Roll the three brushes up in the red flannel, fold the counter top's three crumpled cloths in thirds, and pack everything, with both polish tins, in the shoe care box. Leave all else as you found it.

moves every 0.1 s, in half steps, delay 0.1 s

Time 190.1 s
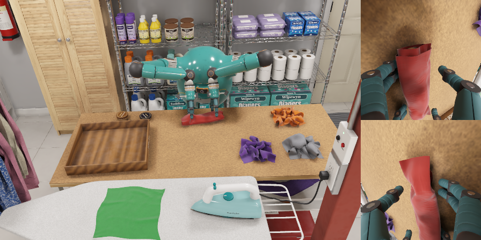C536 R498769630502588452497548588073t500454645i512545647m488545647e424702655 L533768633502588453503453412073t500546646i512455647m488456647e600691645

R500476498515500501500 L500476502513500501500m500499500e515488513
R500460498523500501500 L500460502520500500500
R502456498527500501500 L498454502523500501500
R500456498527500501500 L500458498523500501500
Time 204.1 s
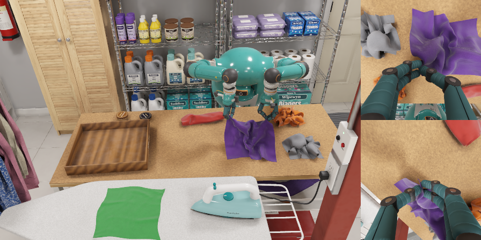C536 R544735579500600500550500587000t500493643i512509645m488509645e501696637 L592735575501600500400501509000t500505642i512494644m488492645e642699625

R491460506 L504460509
R491460504 L504460511
R491460506 L504460509
R491462506e506478511 L504460509
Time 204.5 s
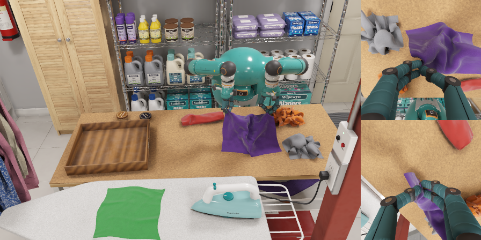C536 R542725580500600500550500587000t500493643i512509645m488509645e502693638 L593725577501600500400501509000t500505642i512494644m488492645e641695627

R491462506 L502460512
R493460508 L505460513
R494460511 L505460513
R495460513 L505462513
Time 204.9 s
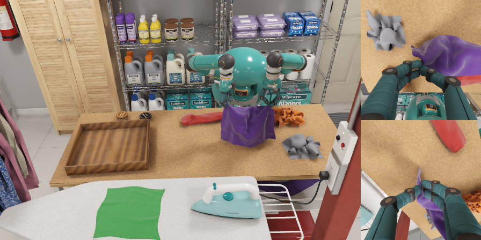C536 R540717582500600500550500587000t500493643i512509645m488509645e503689640 L594716580501600500400501509000t500505642i512494644m488492645e639691629

R495460513 L505460515
R495460515 L505460515e493472518
R497464513 L505462515500500502500e494468522
R498478509 L504476509e497480515
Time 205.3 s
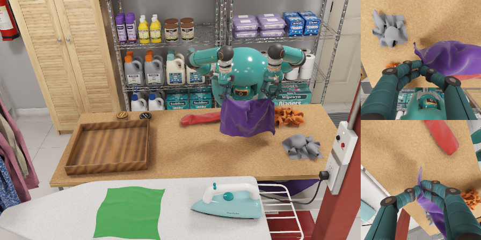C536 R540709585500600500550500587000t500493643i512509645m488509645e505685642 L595709583500600500400500509000t500505642i512494644m488492645e638685633

Le499492504
hold
hold
R500500500
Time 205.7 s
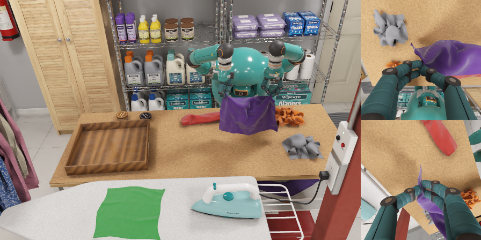C536 R539708585500600500550500587000t500493643i512509645m488509645e505685642 L595708583500600500400500509000t500505642i512494644m488492645e638684634

hold
hold
hold
hold
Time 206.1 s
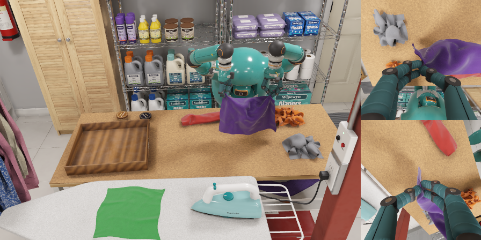C536 R539708585500600500550500587000t500493643i512509645m488509645e505685642 L595708583500600500400500509000t500505642i512494644m488492645e638684634

hold
hold
hold
hold
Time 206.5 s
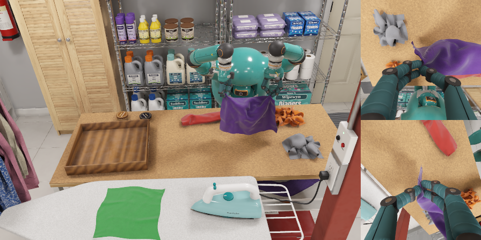C536 R539708585500600500550500587000t500493643i512509645m488509645e505685642 L595708583500600500400500509000t500505642i512494644m488492645e638684633

hold
hold
hold
hold
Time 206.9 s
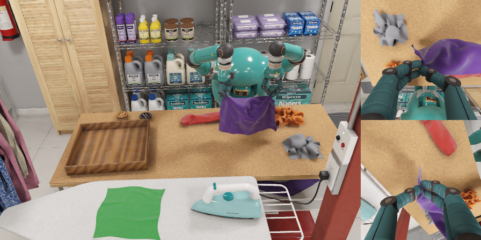C536 R539708585500600500550500587000t500493643i512509645m488509645e505685642 L595708583500600500400500509000t500505642i512494644m488492645e638684633

hold
hold
hold
hold
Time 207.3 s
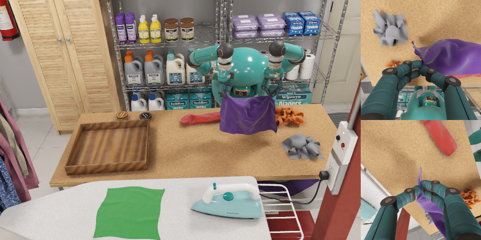C536 R539708585500600500550500587000t500493643i512509645m488509645e505685642 L595708583500600500400500509000t500505642i512494644m488492645e638684633

hold
hold
hold
hold
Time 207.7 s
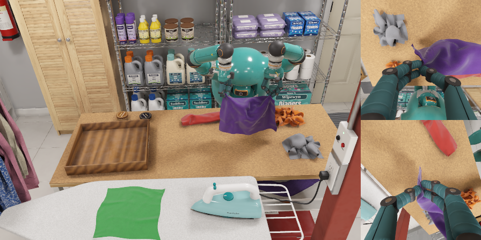C536 R539708585500600500550500587000t500493643i512509645m488509645e505685642 L595708583500600500400500509000t500505642i512494644m488492645e638684633

hold
hold
hold
hold
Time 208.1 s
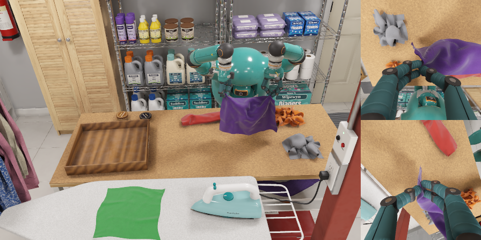C536 R539708585500600500550500587000t500493643i512509645m488509645e505685642 L595708583500600500400500509000t500505642i512494644m488492645e638684633

hold
hold
hold
hold
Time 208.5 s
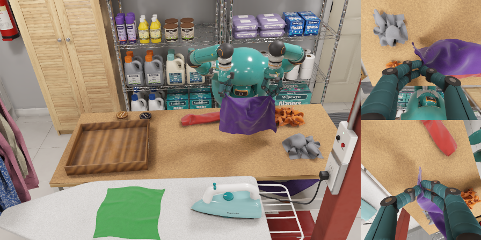C536 R539708585500600500550500587000t500493643i512509645m488509645e505685642 L595708583500600500400500509000t500505642i512494644m488492645e638684633

hold
hold
hold
hold
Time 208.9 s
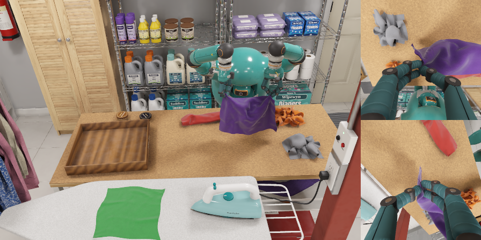C536 R539708585500600500550500587000t500493643i512509645m488509645e505685642 L595708583500600500400500509000t500505642i512494644m488492645e638684633

hold
hold
hold
hold
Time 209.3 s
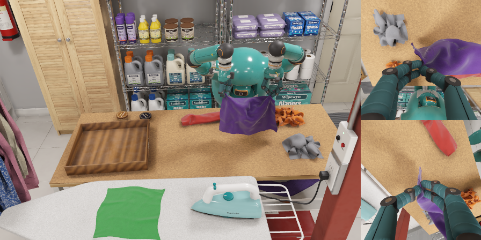C536 R539708585500600500550500587000t500493643i512509645m488509645e505685642 L595708583500600500400500509000t500505642i512494644m488492645e638684633

hold
hold
hold
R493510487500498498500 L496518489
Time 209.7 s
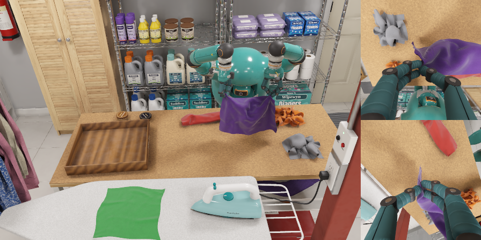C536 R539708585500600500550500587000t500493643i512509645m488509645e505685642 L595708583500600500400500509000t500505642i512494644m488492645e638684633

R487520476500496498500 L491534477
R484526475500494500500 L490540473
R488526480500494500500 L494536479
R489524488500494500500 L493534487
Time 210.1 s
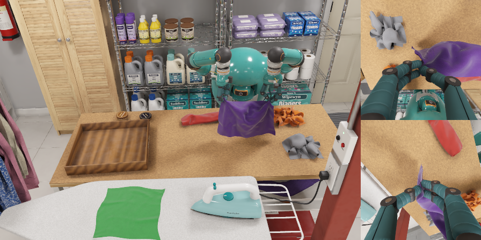C536 R536714580500600500546500589000t500493643i512509645m488509645e505688640 L593717578500600500400500509000t500505642i512494644m488492645e636688631

R490524492500494500500 L494534493
R491524496500494500500 L495530495
R494522499498494500500 L497528496
R495522505e478502505 L499526504
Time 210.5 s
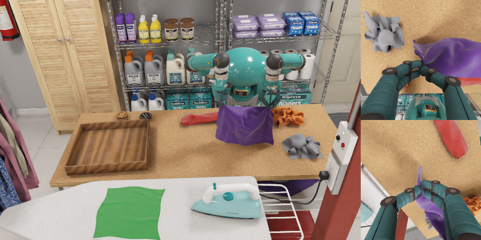C536 R535718579500600500543500590000t500493643i512509645m488509645e502691640 L592722577500600500400500509000t500505642i512494644m488492645e638691629

R497520513e473502510 L499524513
R499520523e468504511 L501522522
R500522529e466506511 L501520526
R500520531e466502515 L502520528
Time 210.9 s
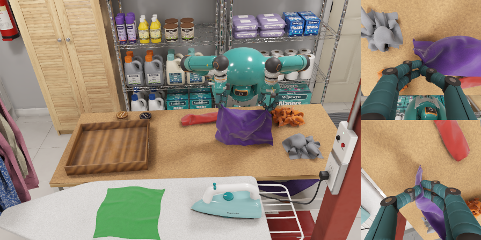C536 R534723584500600499542501591000t500493643i512509645m488509645e495691642 L592727581500600500400500509000t500505642i512494644m488492645e645692629

R501518533e468502515 L500520531
R500520531 L502520528
R499522527 L501520524
R501522524 L501522524
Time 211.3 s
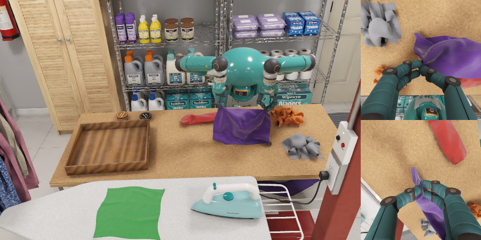C536 R534728591500600499542501591000t500493643i512509645m488509645e488692645 L592732588500600500400500509000t500505642i512494644m488492645e652692629

R501520524 L501522524
R501520524 L501522524
R501522524 L501522524
R501522526 L501522524
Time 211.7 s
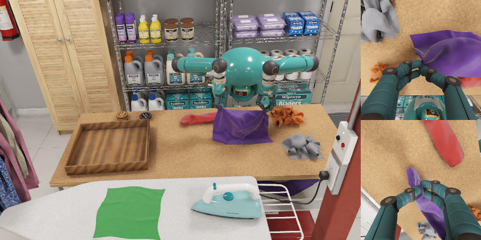C536 R535732595500600499542500591000t500493643i512509645m488509645e483694647 L593737592500600500400500509000t500505642i512494644m488492645e656694629

R503520526 L503522524
R503520524 L503522524
R501522524 L501522524
R501522524 L501522524
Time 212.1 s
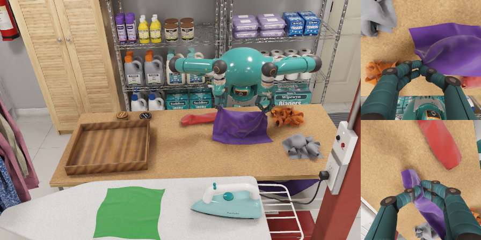C536 R535737601500600500542500591000t500493643i512509645m488509645e480696649 L593742598500600500400500509000t500505642i512494644m488492645e660695629

R501520522 L501520524
R501512514 L501512516
hold
hold
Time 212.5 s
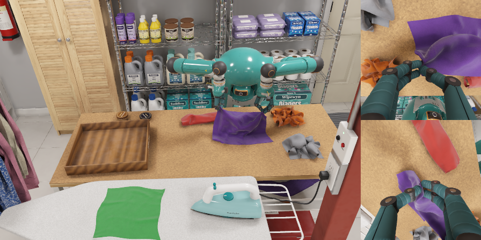C536 R535740604500600500542500591000t500493643i512509645m488509645e478697651 L593744601500600500400500509000t500505642i512494644m488492645e662696629

hold
hold
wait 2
R499458476496500501500e518480498 L499458476496500499500e487480507
R498418453490500502500e533466493 L500418453490500500500e474466512
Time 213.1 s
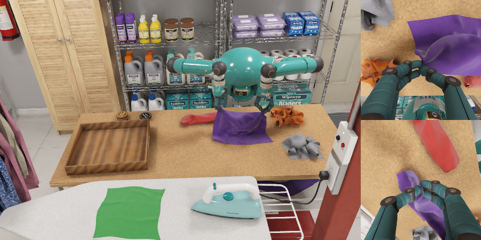C536 R535737602500600499542501591000t500493643i512509645m488509645e479695650 L593741599500600499400500509000t500505642i512494644m488492645e661694630

R497408447486500503500e541466489 L501408447488500500500e470466512
R497422446488500500500e541472489 L499422447488500500500
R496442444488500500500 L499442447486500501500
R496462444486500503500 L501462445486500501500
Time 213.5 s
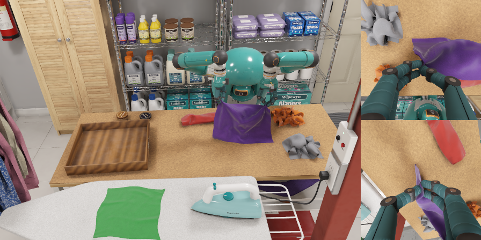C536 R535718588499599488542511590000t500493643i512509645m488509645e488689648 L593723586499599488400500509000t500505642i512494644m488492645e654688632

R498482441486500503500 L500480441486500501500
R499494435486500501500 L499494437486500501500
R496502431486500501500 L498502433486500501500
R495502429486500501500 L500502431486500501500
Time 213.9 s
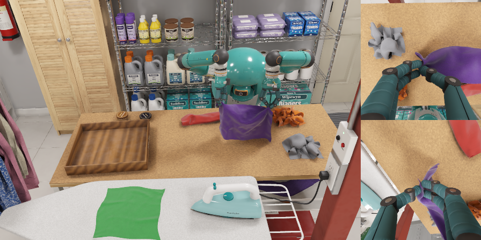C536 R534717574498598479542520589000t500493643i512509645m488509645e495689644 L593722571498598479400500509000t500505642i512494644m488492645e648689630

R498502433486500501500e530502486 L500500433486500501500
R498502441484500501500 L500498441484500501500
R497500456484500501500 L499500457484500501500
R498500472486500501500 L499500474486500501500
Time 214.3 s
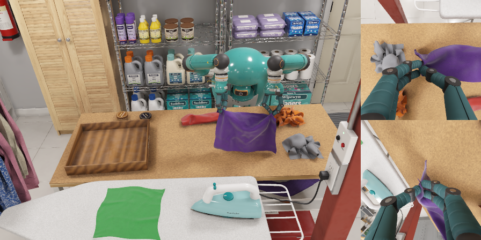C536 R533717562498595468542530586000t500493643i512509645m488509645e500690641 L593722560497595468400500509000t500505642i512494644m488492645e643691629

R501504487m500486494 L500504488
R502510498498500500500 L502510498
R498518500502500500500 L500518502502500500500
R498524502504500499500i500486494 L500524502504500499500
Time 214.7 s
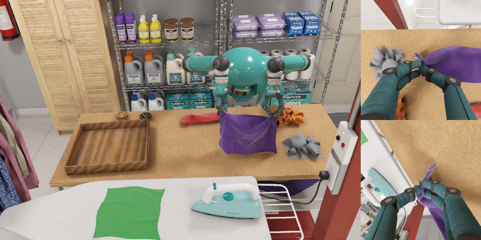C536 R533719561497594467542531585000t500493643i512509645m488509645e499692640 L593724559497594467400500509000t500505642i512494644m488492645e645692629

R501526504 L499526504
R501528506504502499500 L499526506504500501500
R500526510510500500500t500517491 L502526510510500500500
R501526514514500499500m500486494 L503526514514500499500
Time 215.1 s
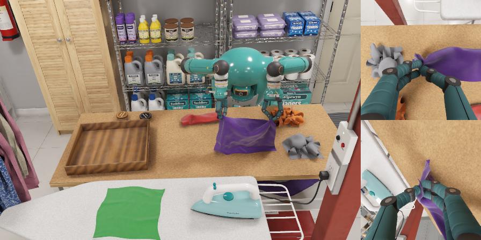C536 R533726563498596472542526587000t500493643i512508645m488509645e497694640 L593730561498596473400500509000t500505642i512494644m488492645e646694627

R502528520516500499500 L502526520516500499500
R504530528516500499500 L501528526516500499500
R503530534516500499500i500485493 L501530533518500498500
R504530538518500498500e487506505 L503530534518500498500
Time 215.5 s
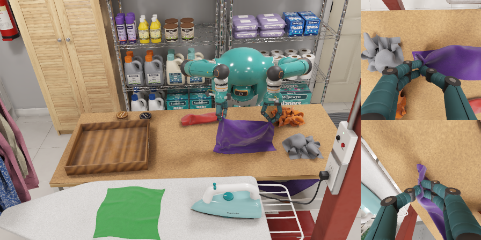C536 R534732568498598483542516589000t500493643i512508645m488509645e496696639 L593736566499599483400500509000t500505642i512494644m488492645e646697626

R502530540518500498500m500485493e487504505 L503530536516500499500
R502530540516500499500 L503530536516500499500
R504530538516500499500 L503528534518500498500e508506498
R503530534518500498500 L503526532518500498500
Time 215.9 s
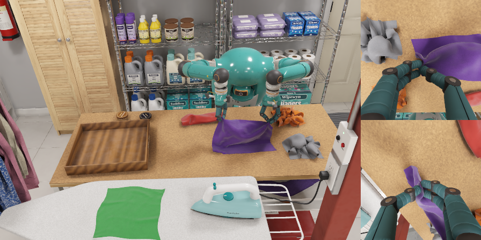C536 R535739578500600497542503590000t500493643i512508645m488509645e492698640 L594743575500600497400500509000t500505642i512494644m488492645e649699625

R503528532518500498500 L502526530518500498500
R502530530520500498500 L504528528518500498500
R504526530520500498500 L501526526518500498500
R504528530520500498500 L501524524520500498500
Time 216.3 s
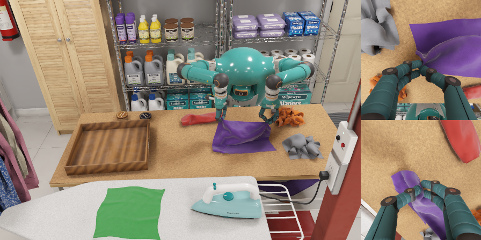C536 R535745585501600510543491590000t500493643i512508645m488509645e491701639 L595748581501600509400500509000t500505642i512494644m488492645e650702624

R502526530518500498500 L503524524520500498500
R502526530520500498500 L503524524520500500500
R502526528520500498500 L503524524520500498500
R504526528520500498500 L501524524518500498500
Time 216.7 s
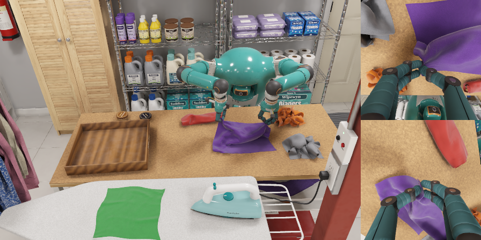C536 R536751592502597524542477588000t500493643i512508645m488509645e490705638 L595753586503597524400500509000t500505642i512494644m488492645e648706623

R502526528518500498500 L501522524518500498500
R502526528518500498500e499510496 L503522524520500498500
R502526528520500498500 L503520524520500498500
R503524526518500498500 L503520522518500498500
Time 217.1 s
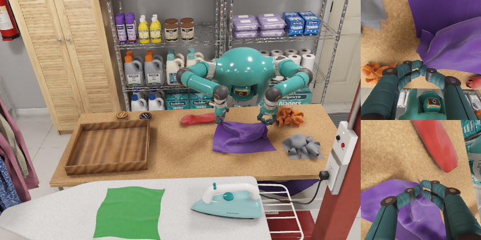C536 R537756598504593537542465584000t500493643i512508645m488509645e490708637 L596758592504592538400501509000t500505642i512494644m488492645e648710621

R501514516512500500500 L500512512
hold
R500500500
hold
L500500500
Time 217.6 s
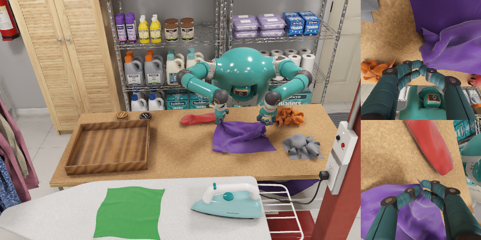C536 R537758600504591542542460582000t500493643i512508645m488509645e490709636 L596759594504591542400500509000t500505642i512494644m488492645e647712621

hold
R500502502 L500502502502500500500
R502514510502500500500 L500508512504500499500
R502528518504500499500 L503518522506500501500
R502532520506500499500 L503520522506500501500
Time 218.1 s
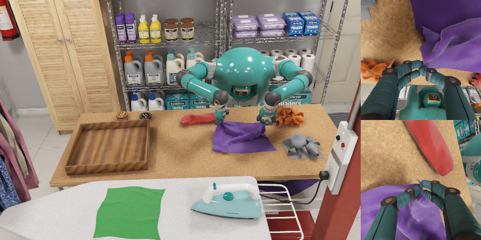C536 R537761602504590544542459581000t500493643i512508645m488509645e489711636 L596761596504590544400500509000t500505642i512494644m488492645e649713621

R502528518506500499500 L502520518506500499500
R501524514 L500520512
R500522512500500500500 L502522508500500500500
R500522512498500500500 L501522506496500501500
